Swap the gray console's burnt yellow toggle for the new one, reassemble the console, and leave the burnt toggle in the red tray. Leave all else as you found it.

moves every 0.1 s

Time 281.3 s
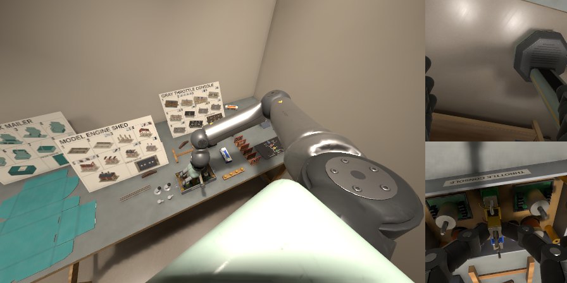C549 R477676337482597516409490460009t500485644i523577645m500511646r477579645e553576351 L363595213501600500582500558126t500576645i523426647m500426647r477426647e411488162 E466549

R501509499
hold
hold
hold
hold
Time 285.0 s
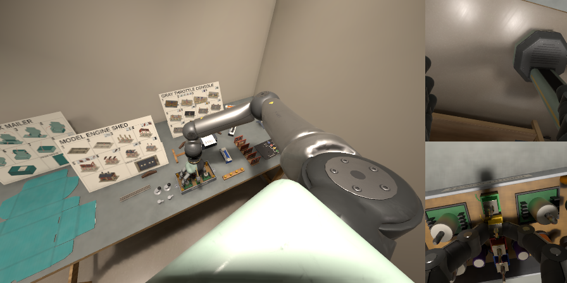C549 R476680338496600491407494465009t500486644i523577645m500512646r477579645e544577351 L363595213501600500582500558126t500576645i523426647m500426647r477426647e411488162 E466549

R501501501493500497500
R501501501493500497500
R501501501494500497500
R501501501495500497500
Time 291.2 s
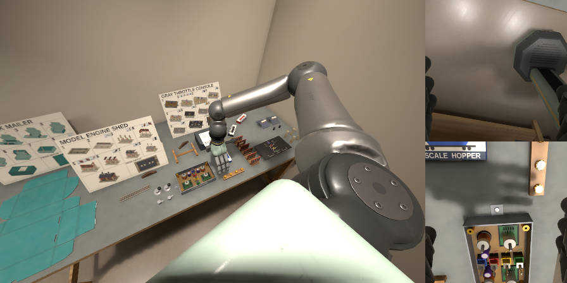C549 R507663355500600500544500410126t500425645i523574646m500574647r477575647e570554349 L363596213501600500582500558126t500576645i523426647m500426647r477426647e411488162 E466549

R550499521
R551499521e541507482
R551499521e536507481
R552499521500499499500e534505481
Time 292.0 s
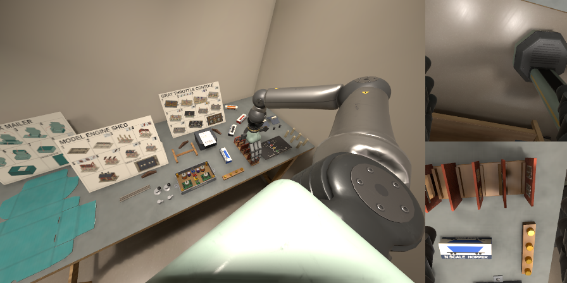C549 R548662374500600500545500410126t500425645i523574646m500574647r477575647e601558333 L363595213501600500582500558126t500576645i523426647m500426647r477426647e411488162 E466549

R550499520500500500500
R550499520
R550499521
R550499521500500499500
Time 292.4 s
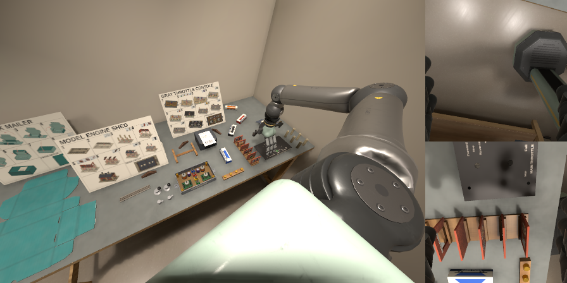C549 R573662385499600500545500411126t500425645i523574646m500574647r477575647e606559328 L363595213501600500582500558126t500576645i523426647m500426647r477426647e411488162 E466549

R549499520
R546501519
R538512516
R528523511
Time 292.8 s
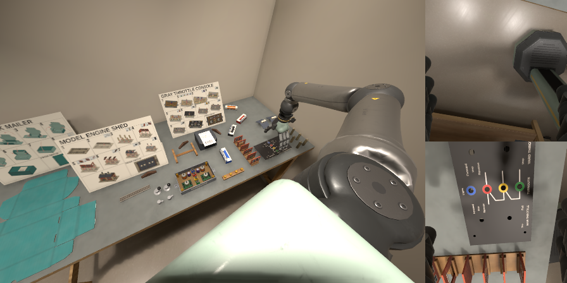C549 R592665394500600499545500410126t500425645i523574646m500574647r477575647e604560330 L363595213501600500582500558126t500576645i523426647m500426647r477426647e410488162 E466549

R515527506
R505525501
R500514499
hold
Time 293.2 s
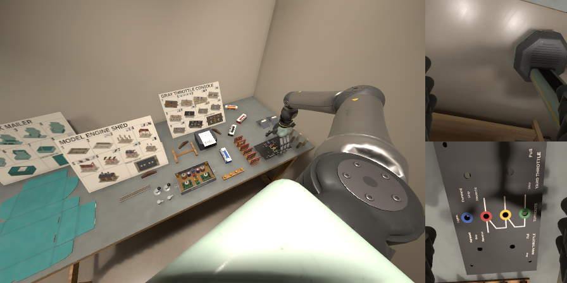C549 R596675395500600499545499410126t500425645i523574646m500574647r477575647e600563333 L363595213501600499582500558126t500576645i523426647m500426647r477426647e411488162 E466549

hold
R500498498
hold
hold
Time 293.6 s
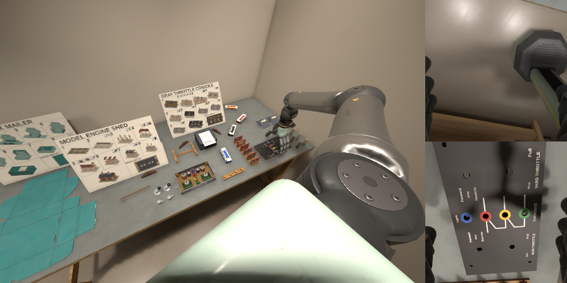C549 R596675396500600500544500410126t500425645i523574646m500574647r477575647e600563333 L363595213501600500582500558126t500576645i523426647m500426647r477426647e411488162 E466549

hold
R499498499
R499498498
hold
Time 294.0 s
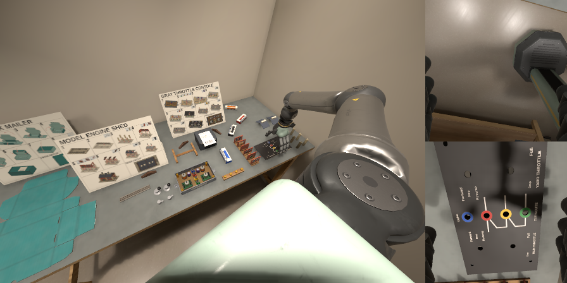C549 R596675395500600500544500410126t500425645i523574646m500574647r477575647e600563333 L363595213501600499582500558126t500576645i523426647m500426647r477426647e411488162 E466549

hold
hold
R500506499
R500513498500499500500
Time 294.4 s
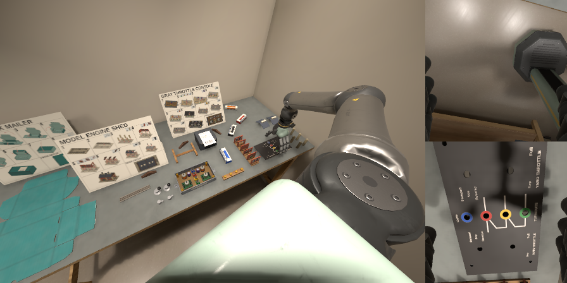C549 R596675395500600500544500410126t500425645i523574646m500574647r477575647e600563333 L363595213501600500582500558126t500576645i523426647m500426647r477426647e411488162 E466549

R500515497
R500514498
R500513499501500500500
R500510499
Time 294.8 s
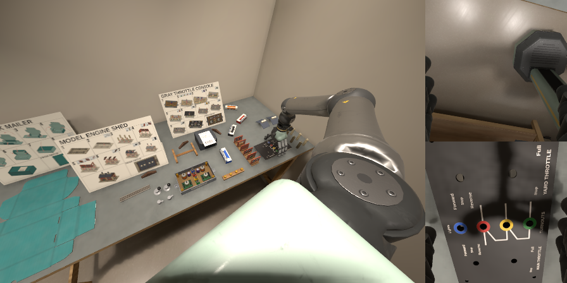C549 R596683395500600500545500411126t500425645i523574646m500574647r477575647e598566335 L363595213501600499582500558126t500576645i523426647m500426647r477426647e411488162 E466549

R500505498
hold
R500499499
Rt500502500i500498500m500498500r500498500
Rt500505500i500495500m500495500r500494500
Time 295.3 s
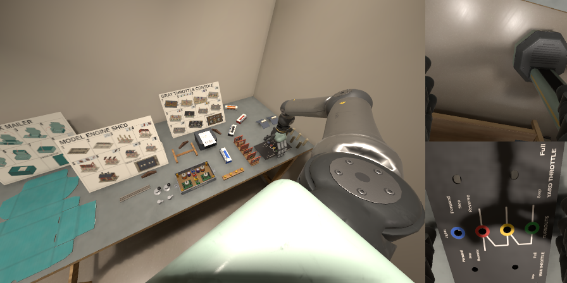C549 R596685395500600500545500411126t500425645i523574646m500574647r477575647e597567335 L363595213501600500582500558126t500576645i523426647m500426647r477426647e411488162 E466549

Rt500505500i500495500m500495500r500495500
Rt500505500i500495500m500495500r500496500
Rt500504500i500495500m500496500r500496500
Ri500495500m500495500r500496500
Rt500498500i500501500r500496500
Ri500501500m500501500r500496500
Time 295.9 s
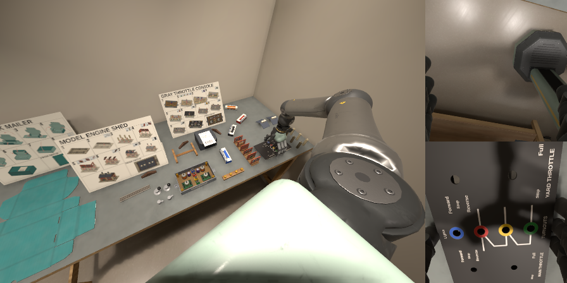C549 R596685395500600500545500411118t500430645i523566646m500565647r477565647e597567335 L363595213501600499582500558126t500576645i523426647m500426647r477426647e411488162 E466549

Rt500503501i500498500m500499500r500501500
Rt500513503i500493501m500495501r500498501
Rt500521504i500489502m500490502r500494502
Rt500521504i500490502m500490502r500490502
Rt500520503i500488502m500489502
Rm500488502
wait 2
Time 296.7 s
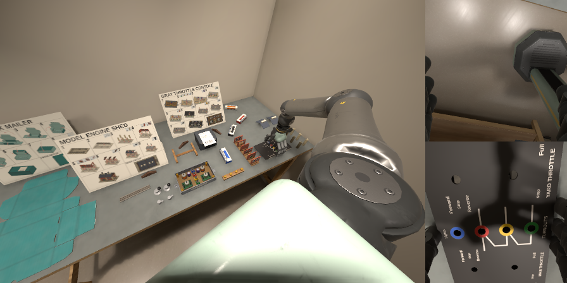C549 R596685395500600500545500411115t500432645i523565647m500565647r477565647e597567335 L363595213501600500582500558126t500576645i523426647m500426647r477426647e411488162 E466549

R500490499
R500479499
R500467498
R498459497
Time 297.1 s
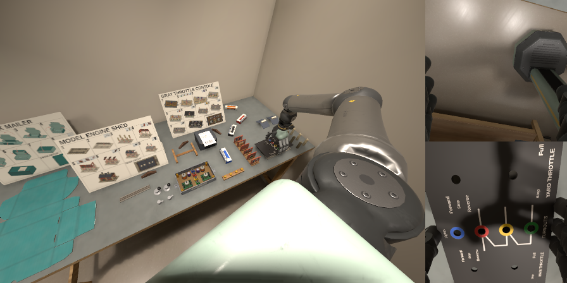C549 R596677395500600500545500411115t500432645i523565647m500564647r477565647e601563332 L363595213501600499582500558126t500576645i523426647m500426647r477426647e411488162 E466549

R488460493
R477467489
R464480484499501500500
R453493479
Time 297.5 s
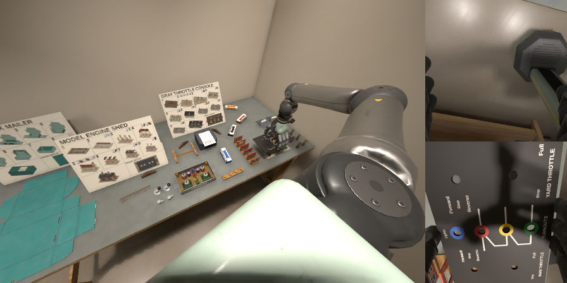C549 R589664392500600501545501411115t500432645i523565647m500564647r477565647e606560328 L363595213501600499582500558126t500576645i523426647m500426647r477426647e410488162 E466549

R449499477
R449500477
R451499477
R451499476
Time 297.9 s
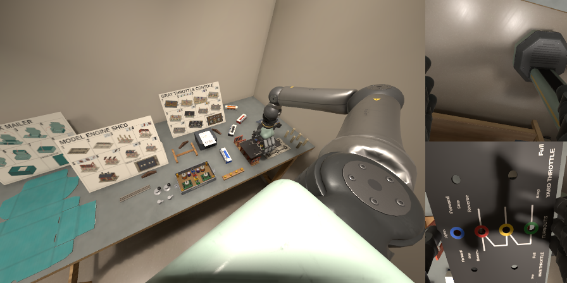C549 R565663381501600500544500410115t500432645i523565647m500564647r477565647e605560329 L363595213501600499582500558126t500576645i523426647m500426647r477426647e411488162 E466549

R450499477
R451500477
R450499477500500501500
R450499478e477497518
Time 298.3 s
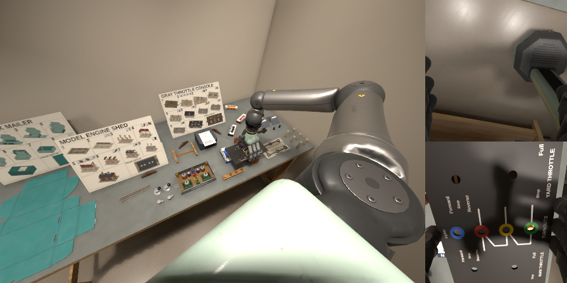C549 R543663371500600500544500410115t500432645i523565647m500564647r477565647e598560335 L363595213501600499582500558126t500576645i523426647m500426647r477426647e411488162 E466549

R451499477e471498520
R450498477e467499521
R450499476e466500519
R451499477501501501500e462501519
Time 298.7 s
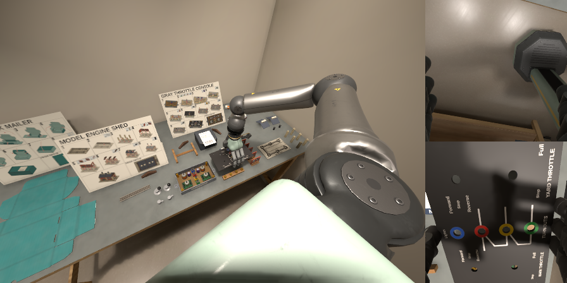C549 R524663362500600500544500410115t500432645i523565647m500564647r477565647e584560344 L363595213501600499582500558126t500576645i523426647m500426647r477426647e411488162 E466549

R451500477
R452499478
R453500478
R455502479
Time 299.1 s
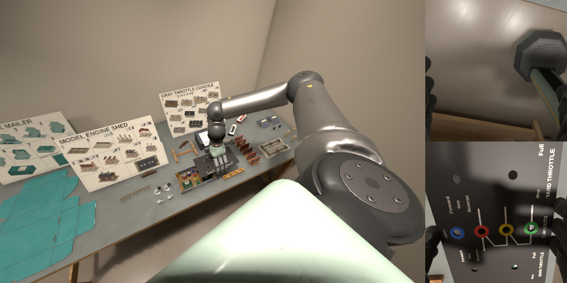C549 R501663351500600500543500410115t500432645i523565647m500564647r477565647e566561350 L363595213501600500582500558126t500576645i523426647m500426647r477426647e411488162 E466549

R460505481
R465506483e462505505
R468509483e463504503
R471509485e467506501
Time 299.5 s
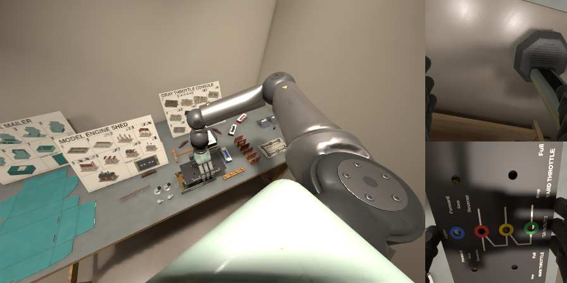C549 R486665344500600500543500410115t500432645i523565647m500564647r477565647e549563353 L363594213501600500582500558126t500576645i523426647m500426647r477426647e412487162 E466549

R475509487
R480507490
R489504494
R497500497
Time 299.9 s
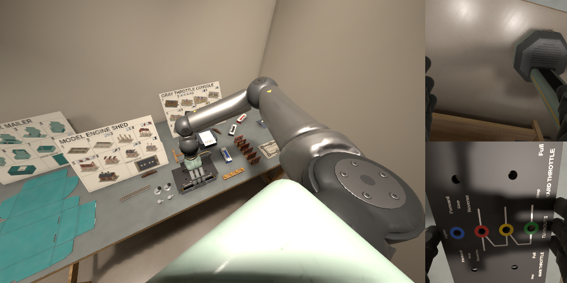C549 R475670339500600500543500410115t500432645i523565647m500564647r477565647e539566352 L363595213501600500582500558126t500576645i523426647m500426647r477426647e412488162 E466549

hold
R502499500
hold
hold
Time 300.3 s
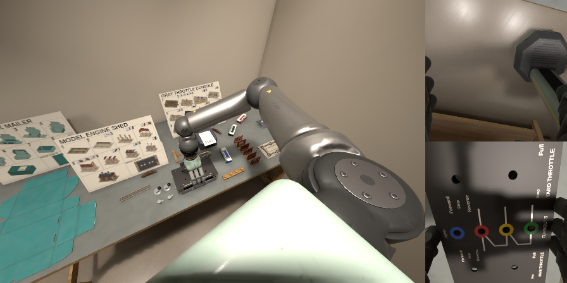C549 R475670339500600500543500410115t500432645i523565647m500564647r477565647e539566352 L363595213501600500582500558126t500576645i523426647m500426647r477426647e412488162 E466549

R502500500
hold
R502499500
R502499500
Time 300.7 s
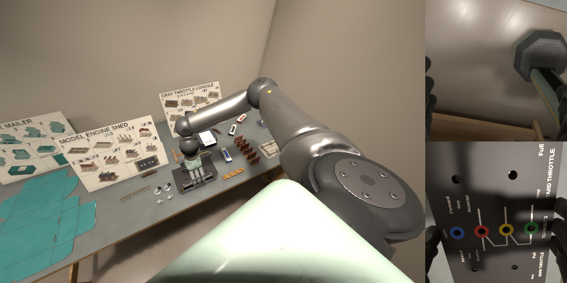C549 R476670339500600500543500410115t500432645i523565647m500564647r477565647e539566352 L363595213501600500582500558126t500576645i523426647m500426647r477426647e412488162 E466549

hold
hold
R500506500
R500512501
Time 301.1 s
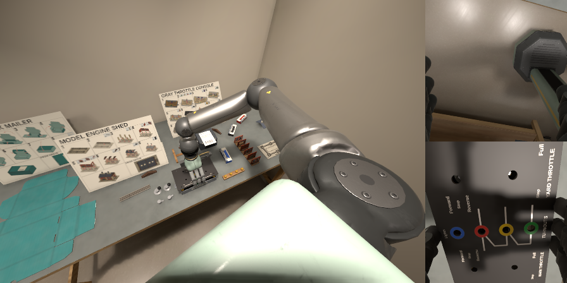C549 R475672340500600500543500410115t500432645i523565647m500564647r477565647e539567352 L363595213501600500582500558126t500576645i523426647m500426647r477426647e412488162 E466549

R501512500
R501510500
R501508500
R501508499t500518503i500487502m500488502
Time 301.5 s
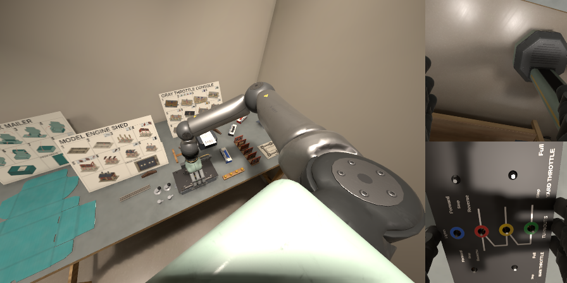C549 R475676340500600500543500410115t500432645i523565647m500564647r477565647e538570352 L363595213501600500582500558126t500576645i523426647m500426647r477426647e412488162 E466549

R501507499
R501505499t500514503i500491502m500491502r500493501
R501502500t500505502i500497501m500497501r500498501
R501501500t500500501i500501500m500501500r500501500
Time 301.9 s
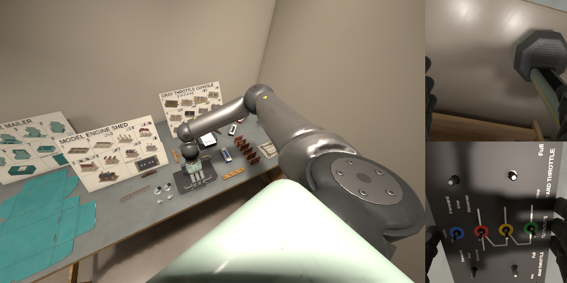C549 R475678340500600500543500410116t500431645i523565647m500565647r477565647e538571352 L363595213501600500582500558126t500576645i523426647m500426647r477426647e412488162 E466549

Rt500499500i500501500m500501500r500501500
Ri500501500m500501500r500501500
Ri500501500m500501500r500501500
Rt500498500i500503500m500503500r500503500
Rt500493500i500507500m500507500r500506500
Ri500507500m500507500r500506500
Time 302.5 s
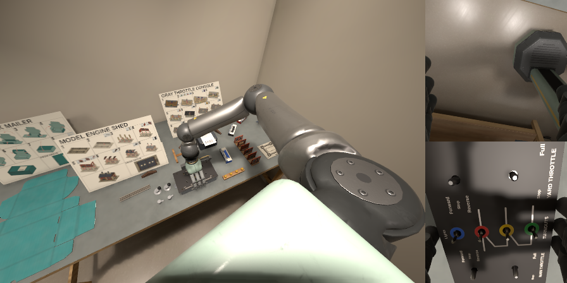C549 R475679340500600500543500410125t500427645i523570646m500569646r477569647e538571351 L363595213501600500582500558126t500576645i523426647m500426647r477426647e412488162 E466549

Rt500497500
Rr500502500
hold
hold
R501488499
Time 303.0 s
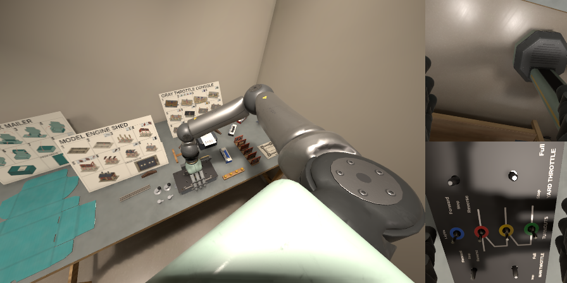C549 R475679340500600500543500410126t500425645i523574646m500574646r477574647e538571351 L363595213501600500582500558126t500576645i523426647m500426647r477426647e412488162 E466549

R501478499
R501475500
R501478499
R501487500
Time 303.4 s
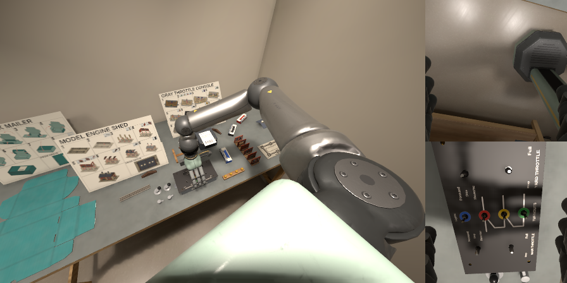C549 R475668340500600500544500410126t500425645i523574646m500574646r477574647e540566352 L363595213501600500582500558126t500576645i523426647m500426647r477426647e412488162 E466549

R501496500
hold
hold
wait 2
R501499499
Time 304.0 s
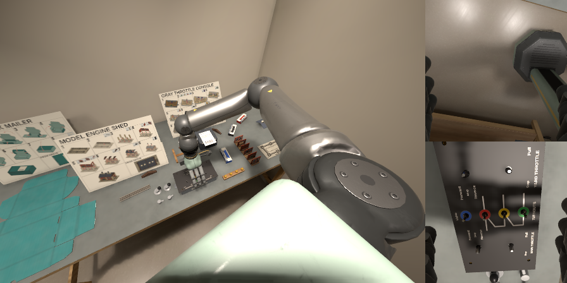C549 R475668340500600500543500410126t500425645i523574646m500574646r477574647e540566352 L363595213501600500582500558126t500576645i523426647m500426647r477426647e412488162 E466549

hold
R501499499
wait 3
Ri500504498r500505498
Ri500512494r500514493
Ri500519490r500519490
Ri500519489r500515491
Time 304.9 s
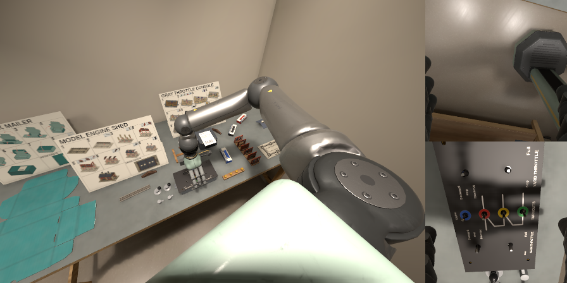C549 R475668340500600500543500410126t500425645i523584642m500574646r477585642e540566352 L363595213501600500582500558126t500576645i523426647m500426647r477426647e412488162 E466549

Ri500514491r500517488
Ri500510492r500510492
Ri500508494r500509493
hold
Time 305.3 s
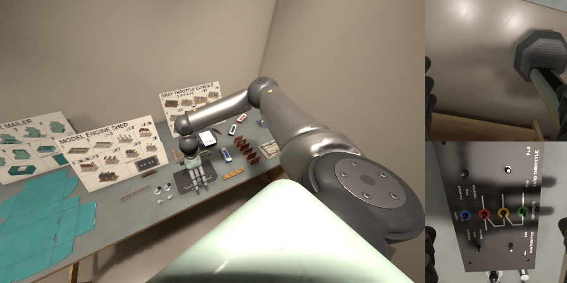C549 R475668340500600500543500410126t500424645i523600631m500574646r477600631e540566352 L363595213501600500582500558126t500576645i523426647m500426647r477426647e412488162 E466549

R502498499
R507490500
R514483501t500502500m500498500
R529487502t500505500m500494500
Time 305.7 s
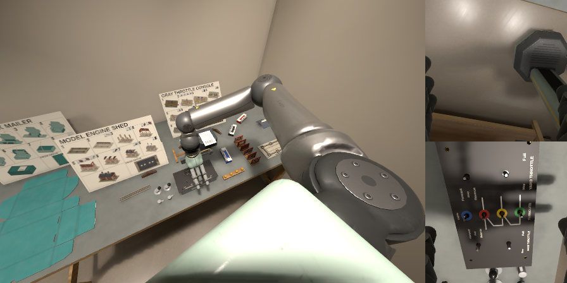C549 R478664340500600500543500410126t500425645i523603629m500574646r477603629e543564353 L363595213501600500582500558126t500576645i523426647m500426647r477426647e412488162 E466549

R543495503t500508500m500491500e539493499
R550498505t500510499m500490500
R550499505t500510499m500490500
R550500504t500509499m500489500
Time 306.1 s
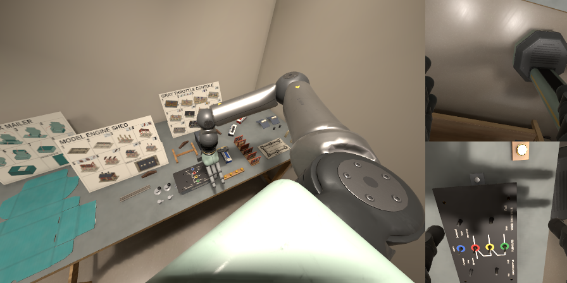C549 R498663342500600500543500410109t500435645i523603629m500562647r477603629e563562351 L363595213501600500582500558126t500576645i523426647m500426647r477426647e411488162 E466549

R549500504t500507500m500489500
R547502504t500506500m500488500
R544506503t500506500m500488500
R534516502t500507500m500488500
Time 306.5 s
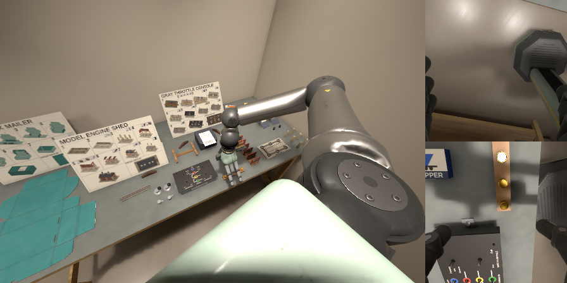C549 R518665344499600500543501410088t500443645i523603629m500549647r477603629e584562344 L363595213501600500582500558126t500576645i523426647m500426647r477426647e411488162 E466549

R523525502500500499500t500508500m500488500
R513527501t500509500m500488500e500508499
R505523500t500509500m500488500e495506502
R501512499t500509500m500488500
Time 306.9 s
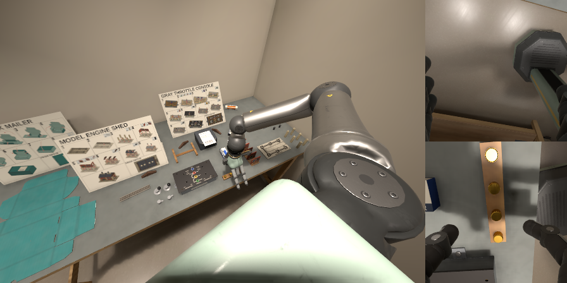C549 R524674345500600500543500410069t500450645i523603629m500537647r477603629e586565343 L363595213501600500582500558126t500576645i523426647m500426647r477426647e411488162 E466549

Rt500509500m500488500
R501499499t500509500m500488500
Rt500509500m500495500
Rt500510500m500495500
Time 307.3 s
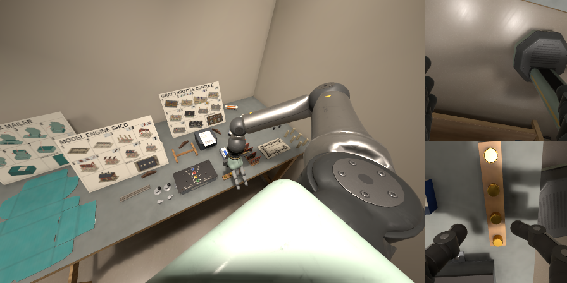C549 R524676345500600500543500410044t500460645i523603629m500522647r477603629e586566343 L363595213501600500582500558126t500576645i523426647m500426647r477426647e411488162 E466549

Rt500511500
Rt500512500
Rt500513500
Rt500503499m500495499
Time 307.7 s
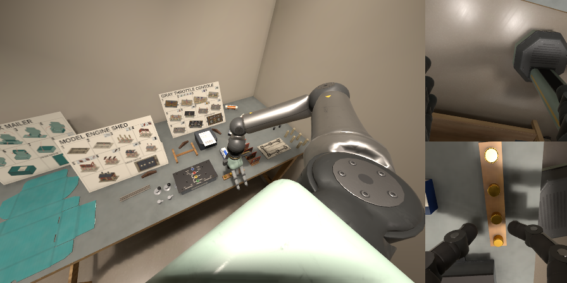C549 R524676345500600500543500410030t500472645i523603629m500520647r477603629e586566342 L363595213501600500582500558126t500576645i523426647m500426647r477426647e411488162 E466549

R501500499t500502500m500498500
R501506499t500503500
R500512498t500505500
R500514498t500506500
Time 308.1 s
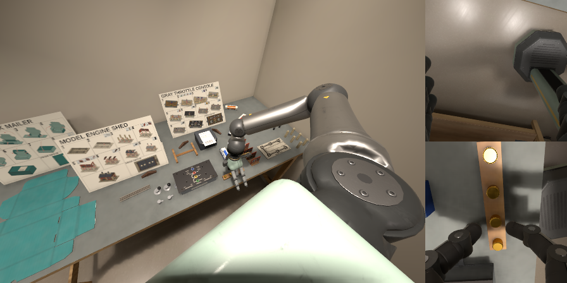C549 R524678345500600500543500410025t500475645i523603629m500518647r477603629e585567343 L363595213501600500582500558126t500576645i523426647m500426647r477426647e411488162 E466549

R501511499t500503499m500496499
R501506499t500505498i500498502m500491497r500497502
Rt500501500i500500499m500501500r500499500
Rm500503501r500501499
